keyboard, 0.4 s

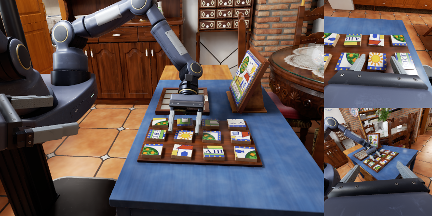R -203 194 418, 72 23 65, 64 14 -76, 110. L 52 398 699, -18 61 -78, -97 0 22, 74. Base. Camera 435, -2 41 91, 100 5 0

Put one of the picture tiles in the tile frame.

L> f2 x28
